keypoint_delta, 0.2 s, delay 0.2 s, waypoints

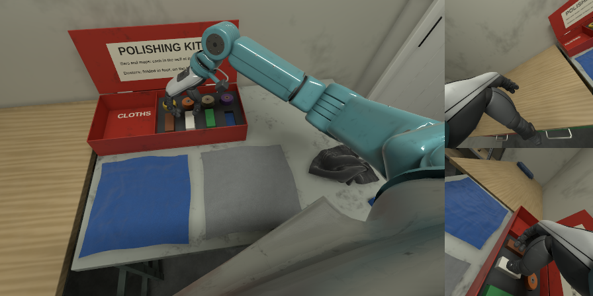R -102 440 439, 2 100 1, -100 2 0, 33, tips 15 23 124, 21 71 126, 4 71 126. L -537 193 -73, 0 100 0, 52 0 -85, 96, tips 15 12 123, 21 -106 124, 4 -106 125. Base. Head -31 54. Camera 1391, 0 81 58, 100 0 0

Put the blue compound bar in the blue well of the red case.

R609500462505499482499501510t500499500i500502500m500501499 L500500500 B500500500 E501500
